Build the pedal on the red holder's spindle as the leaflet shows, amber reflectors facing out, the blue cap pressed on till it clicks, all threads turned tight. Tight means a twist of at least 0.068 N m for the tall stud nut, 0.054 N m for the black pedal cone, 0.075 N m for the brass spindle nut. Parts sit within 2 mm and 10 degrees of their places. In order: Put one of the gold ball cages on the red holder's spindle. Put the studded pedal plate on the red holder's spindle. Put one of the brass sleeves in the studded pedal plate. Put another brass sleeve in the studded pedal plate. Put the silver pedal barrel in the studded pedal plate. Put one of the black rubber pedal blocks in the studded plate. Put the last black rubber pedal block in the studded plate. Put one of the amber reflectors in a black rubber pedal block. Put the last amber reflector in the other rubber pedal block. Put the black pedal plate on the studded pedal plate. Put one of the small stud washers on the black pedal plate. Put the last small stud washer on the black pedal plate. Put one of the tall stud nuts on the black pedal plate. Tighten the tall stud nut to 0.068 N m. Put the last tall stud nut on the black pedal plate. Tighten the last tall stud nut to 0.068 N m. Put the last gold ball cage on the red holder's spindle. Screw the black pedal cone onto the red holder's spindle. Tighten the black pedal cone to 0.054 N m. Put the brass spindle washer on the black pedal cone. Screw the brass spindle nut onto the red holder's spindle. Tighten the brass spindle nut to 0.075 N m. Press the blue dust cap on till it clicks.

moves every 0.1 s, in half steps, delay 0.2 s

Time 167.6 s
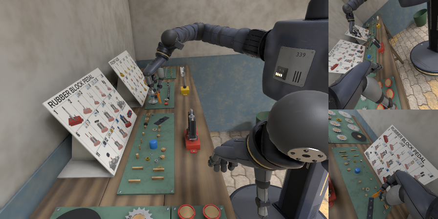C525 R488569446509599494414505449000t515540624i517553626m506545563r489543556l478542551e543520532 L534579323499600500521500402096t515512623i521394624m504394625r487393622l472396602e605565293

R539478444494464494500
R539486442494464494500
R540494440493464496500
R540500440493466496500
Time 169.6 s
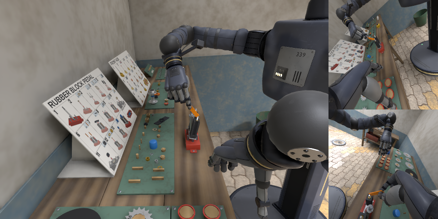C525 R516570403526597495488498401000t516540624i516553625m506545563r489543556l478542551e524522507 L534579322499600500521500402096t515512623i521394624m504394625r487393622l472396602e605565293

hold
R502502501497500508500
R503504502494500517500e510490518
R505504503491500522500
R506504506489500521500
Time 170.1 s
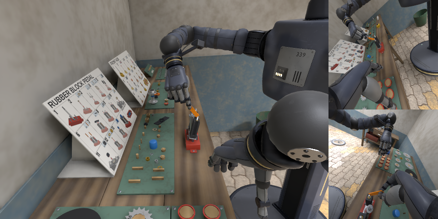C525 R516570403522597494488496401000t516540624i516553625m506545563r489543556l478542551e525521508 L534579322499600500521500402096t515512623i521394624m504394625r487393622l472396602e605565293

R506502506490500520500
R505504503492500521500
R505506503492500521500
R505506503491500518500
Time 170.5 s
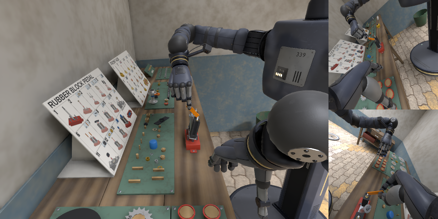C525 R516570404508599487489488401000t516540624i516553625m506545563r489543556l478542551e527521512 L534579323499600500521500402096t515512623i521394624m504394625r487393622l472396602e605565293

R503508502494500513500
R502508501
R500506504t500509497
R499502506
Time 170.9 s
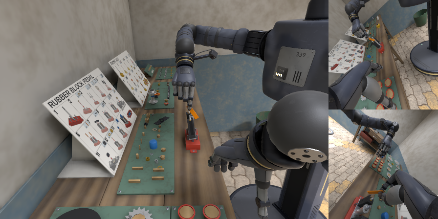C525 R517572404495598482491481402000t517540624i516553625m506545563r489543556l478542551e529521515 L534579323499600500521500402096t515512623i521394624m504394625r487393622l472396602e605565293

R495500504
R492498502
R493500500
hold
